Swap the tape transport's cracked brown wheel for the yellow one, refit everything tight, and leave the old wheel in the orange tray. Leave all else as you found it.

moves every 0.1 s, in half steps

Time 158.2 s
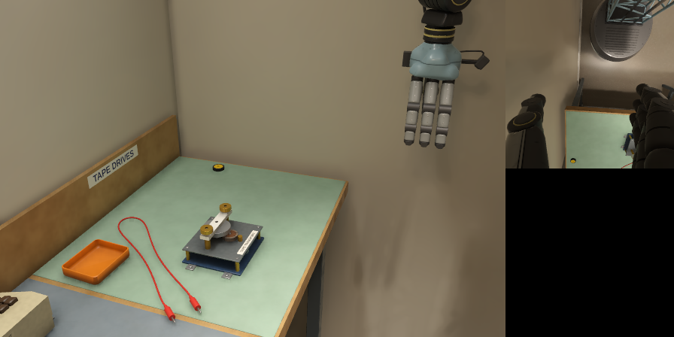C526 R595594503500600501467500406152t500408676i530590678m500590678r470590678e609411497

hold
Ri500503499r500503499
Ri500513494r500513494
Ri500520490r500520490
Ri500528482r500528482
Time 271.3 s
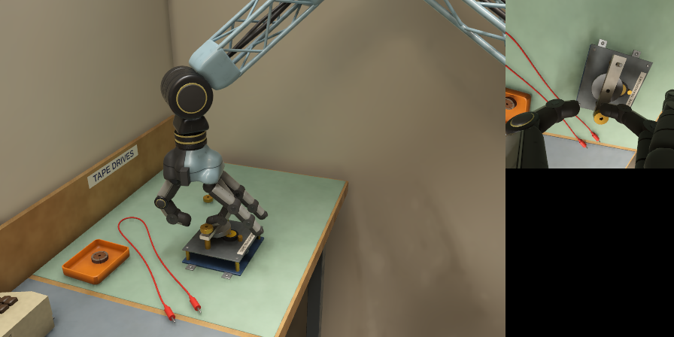C526 R471631461501600500599499485031t500472658i530625657m500526659r470624657e565499487

R500498451m500500501
R479500450
R471502458m500494499
R501500474m500492498
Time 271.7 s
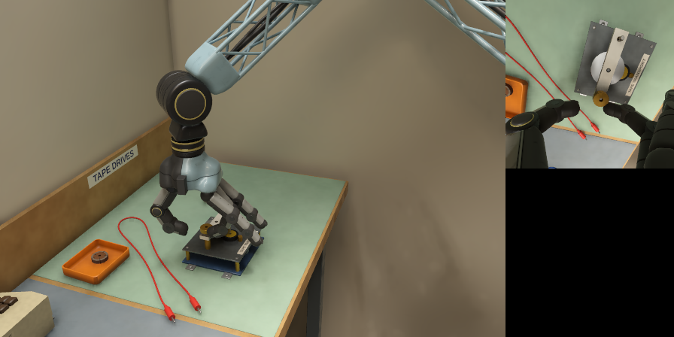C526 R469631452500600500599500485036t500472658i530625657m500531662r470624657e561499483

R539498485m500493498
R567496490m500498499e536468505
R561498492m500501500e535472508
R527502509
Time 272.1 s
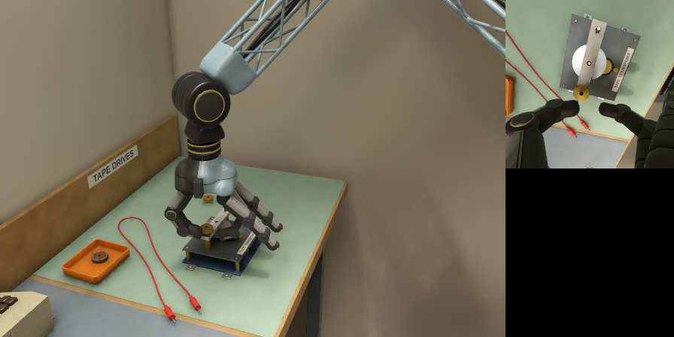C526 R479630449500600500599500485030t500472658i530625657m500525660r470624657e566493483

R495500532
R488502547
R500502558
R526502557
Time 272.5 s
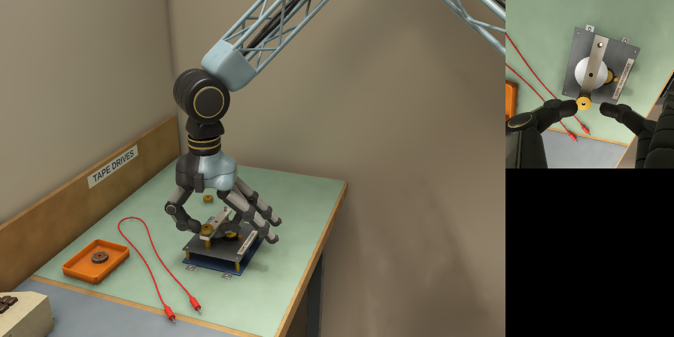C526 R478630456500600500599500486035t500468659i530625657m500526660r470624657e568495485

R534502545t500504499
R505504524t500505498
R463502514t500504499
R434502506t500501500
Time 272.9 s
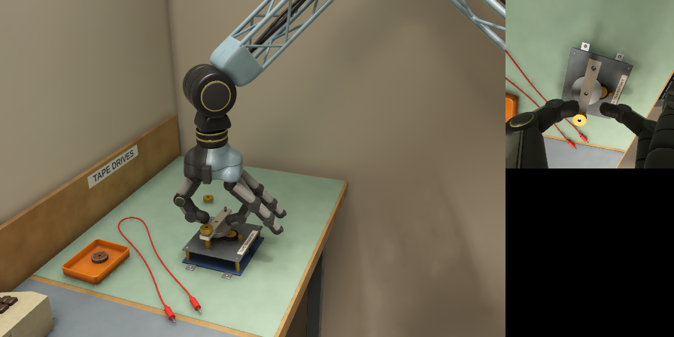C526 R479630462500600500599500485032t500471658i530625657m500526660r470624657e570496488

R438502505
R470500488
R501500470
R511498457
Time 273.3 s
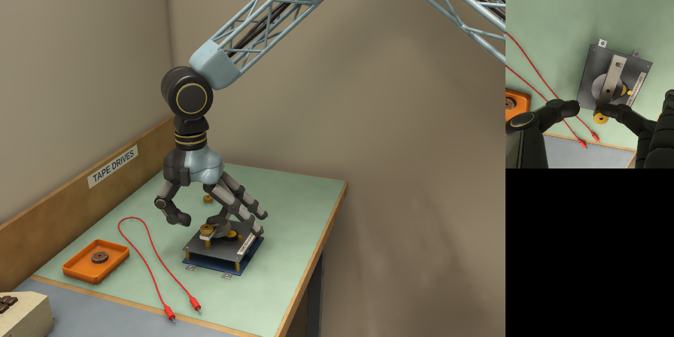C526 R471631461501600500599499485032t500472658i530625657m500527660r470624657e565499487

R500498451
R478500453e478506483
R472502459m500494498
R500502472m500492498
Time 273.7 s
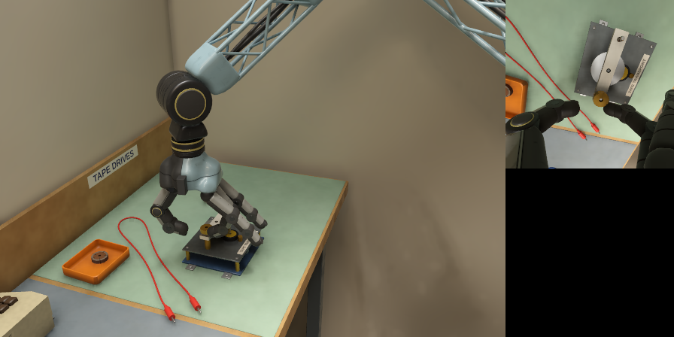C526 R470631452500600500599500485036t500472658i530625657m500531661r470624657e561499483

R539498483m500492498
R564496488m500498500
R561498492
R528502511m500502500
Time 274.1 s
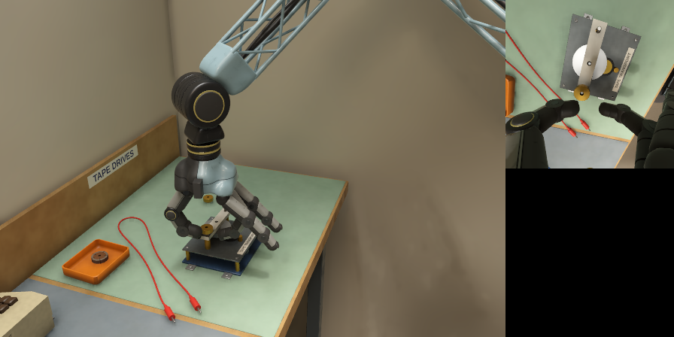C526 R479631449500600500599500485030t500472658i530625657m500525660r470624657e566493482

R498500533
R486500548m500501500
R500502556
R526504557
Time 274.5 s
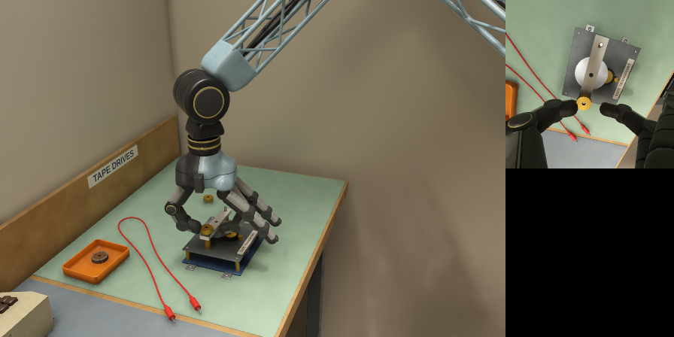C526 R478630456500600500599500486035t500468659i530625657m500526660r470624657e567494485

R534502545
R506504526t500505498
R464502512
R458502501
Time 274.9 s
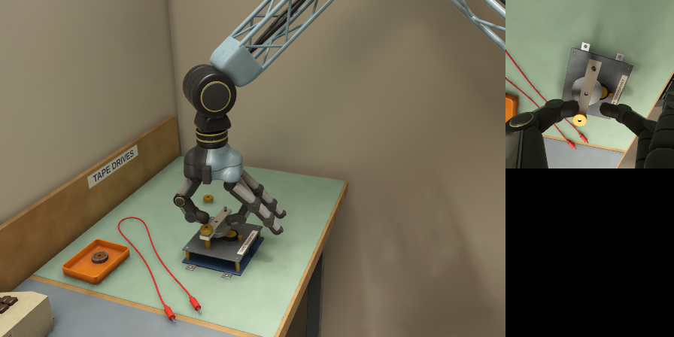C526 R479631462500600500599500485032t500471657i530625657m500526660r470624657e569495488

Rt500500501
hold
hold
hold
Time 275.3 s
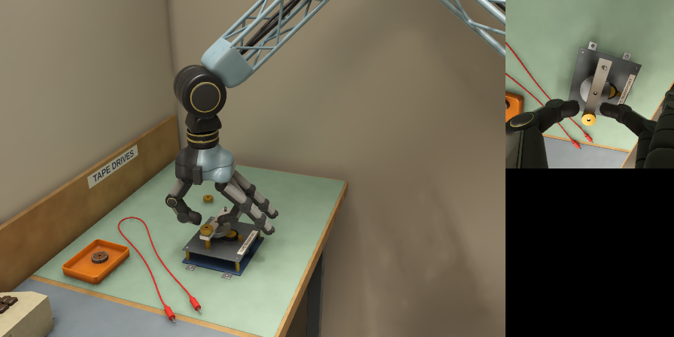C526 R476631462500600500599500485032t500471658i530625657m500526660r470624657e568497487

R500500500
R496500501
R474500504e487518505
R456500504
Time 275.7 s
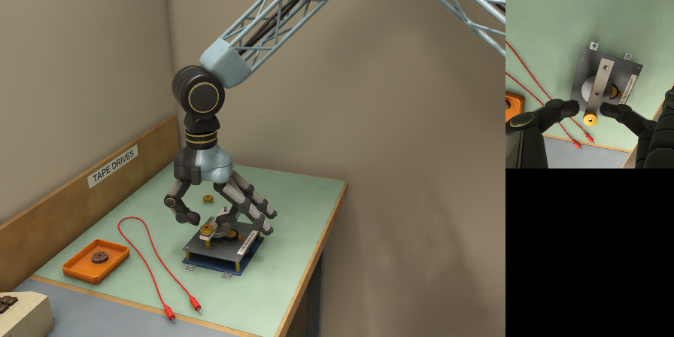C526 R475631463500600500599500485032t500471658i530625657m500526660r470624657e567498488

R472502487
R501500470
R514498458
R500500451
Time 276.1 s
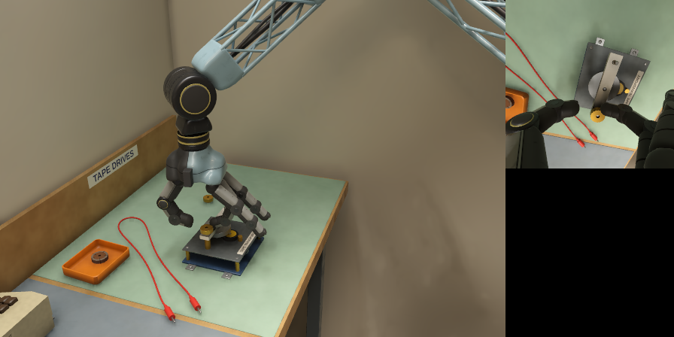C526 R473631460500600500599500485035t500471658i530625657m500529661r470624657e565499487

R479502450
R471502458m500494499
R499500475m500492498
R536498487m500493498
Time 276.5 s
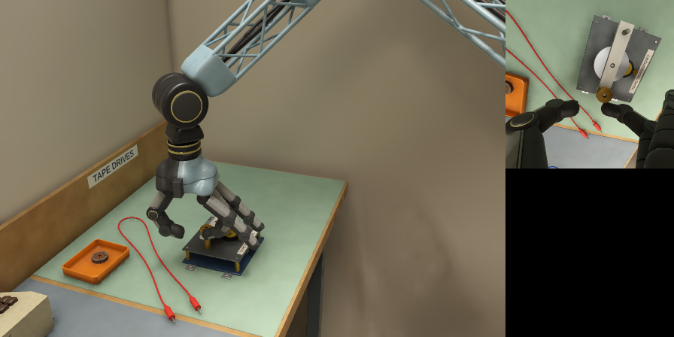C526 R469631451501600500599499485033t500471658i530625657m500527660r470624657e561499482

R557498491m500498500
R550500492m500501500
R532502499
R516500509500506500500t500500499
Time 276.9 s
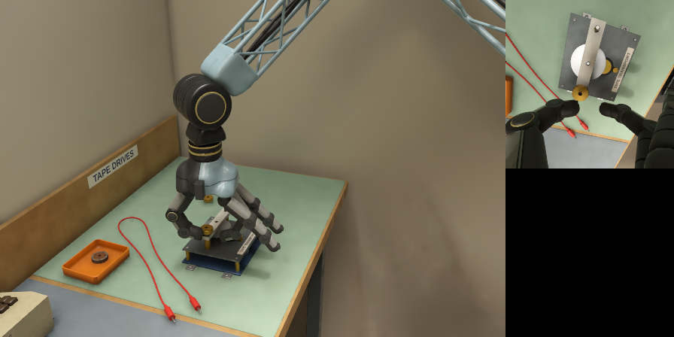C526 R479631450500600500599500485031t500471659i530625657m500526660r470624657e566493482

R499500509500538500500
R484502502500576500500e483490472
R478500504500600500500
R479500508500606500500
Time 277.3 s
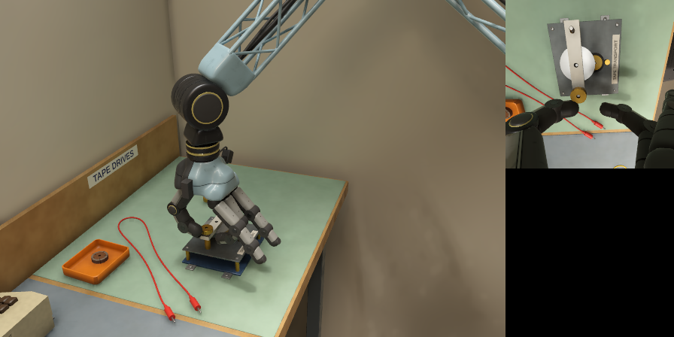C526 R476631449500600500584500446033t500470658i530625657m500526660r470624657e563491478

R481500512500606500500
R485500512500608500500t500502499
R489500515500610500500t500503499
R491500516502610499500
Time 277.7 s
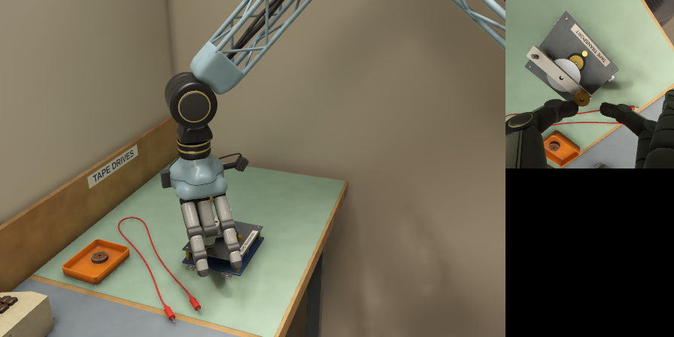C526 R473631452500600500526500403033t500470658i530625657m500526660r470624657e559488469

R495500515502610499500
R499498513502610499500
R502498512500610500500t500503500
R504498509501608502500
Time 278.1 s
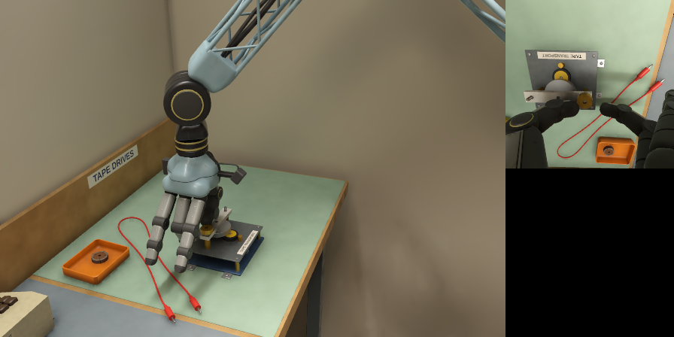C526 R472631455500600500453500412032t500471658i530625657m500526660r470624657e557485460

R505498507503608501500e492484456
R504498505502608499500
R505500502502610499500
R504500499502610499500t500501499
